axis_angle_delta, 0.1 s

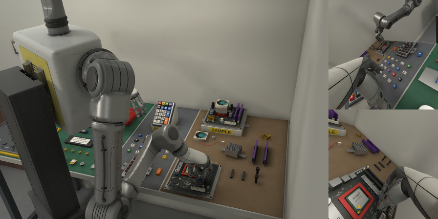R 349 -280 39, 2 -1 -100, 67 -75 2, 0, tips 18 40 123, 19 62 122, 7 49 67, -11 47 60. L 377 192 134, 0 0 -100, -14 99 0, 104, tips 9 10 133, 25 -112 135, 7 -113 135, -11 -113 131. Base. Camera -307 -903 880, 54 67 -51, 75 -66 -7

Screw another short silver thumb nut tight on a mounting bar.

right position: 0.2 0.4 -0.2; rotation: 0.00 0.00 -1.00 17.0; thumb: 0.4 3.2 -1.9; index: 0.6 -2.9 -2.0; middle: 0.0 0.0 0.1; ring: 0.0 0.0 0.0
left position: 0.1 0.1 -0.1; rotation: 0.09 1.00 -0.03 0.1
base: 0.0 0.0 0.0
